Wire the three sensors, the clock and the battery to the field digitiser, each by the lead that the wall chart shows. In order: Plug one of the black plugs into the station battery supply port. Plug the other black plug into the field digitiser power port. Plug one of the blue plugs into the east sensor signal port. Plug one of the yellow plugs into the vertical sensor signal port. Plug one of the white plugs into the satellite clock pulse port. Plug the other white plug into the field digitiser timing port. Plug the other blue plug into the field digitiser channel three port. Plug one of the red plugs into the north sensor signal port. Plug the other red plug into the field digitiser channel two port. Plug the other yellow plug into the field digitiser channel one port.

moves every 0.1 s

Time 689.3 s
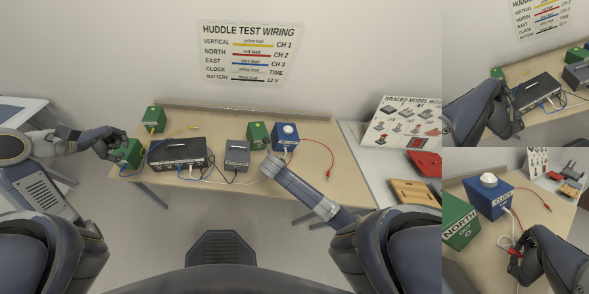C554 R561657341479592533596514522002t519534606i518557608m506545563r490543556l478542550e600615263 L427596321534594501502500400009t518470606i518436608m506457574r490460566l478461560e408617260

R502496499e508491508
Re504495505
R500499499
R500499499
hold
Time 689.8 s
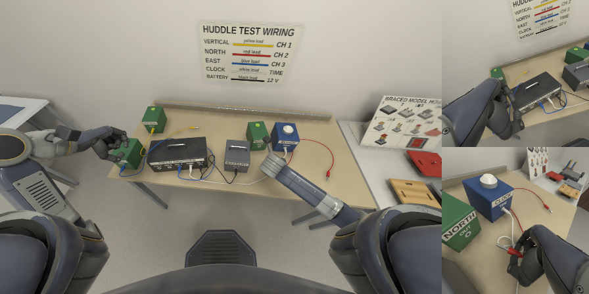C554 R561657341479592533596514522002t519534606i518557608m506545563r490543556l478542550e603613265 L427596321534594501502500400009t518470606i518436608m506457574r490460566l478461560e408617259

hold
R499503506500501499500
R497506515499502497500
R494510524498502496500
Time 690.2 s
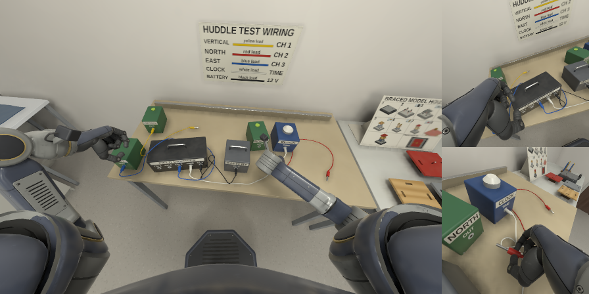C554 R560659346482593532597512520002t519534606i518557608m506545563r490543556l478542550e600614269 L427596321534594501502500400009t518470606i518436608m506457574r490460566l478461560e408617260

R493513529497503496500e482500534
R493513529497504496500t501509496i502491495e482497535
R494510525498503497500t501511495i502489494e483495530
R496505518499502498500t501513494i503488493
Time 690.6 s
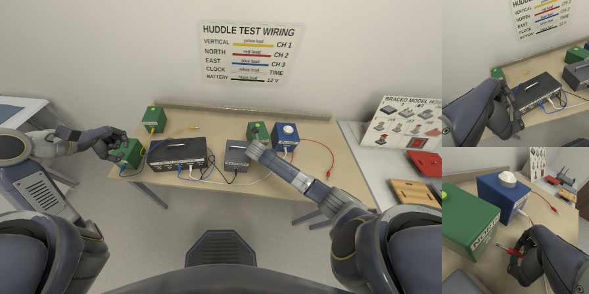C554 R558664357488595529598508516002t519534606i518557608m506545563r490543556l478542550e592613283 L427596321534594501502500400009t518470606i518436608m506457574r490460566l478461560e408617259

R498501512t501514493i503486492
R499500505i503487492
Rt501508496i502491495m500500499r500501500
R501499499501500500500t501508497i502492496
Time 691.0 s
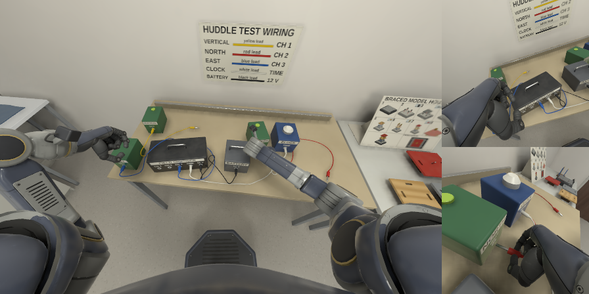C554 R557665361489595529599507515002t519534606i519557608m506545563r490543556l478542550e590612286 L427596321534594501502500400009t518470606i518436608m506457574r490460566l478461560e408617259

hold
hold
R501500499501502500500
R501501500502503500500
